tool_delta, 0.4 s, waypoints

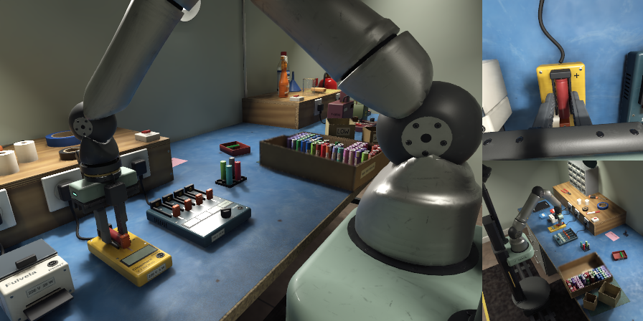R -263 327 532, 0 100 0, 62 0 79, 24. Base. Camera 1134, -1 33 95, 100 3 0

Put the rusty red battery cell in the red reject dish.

R499500499500500500476
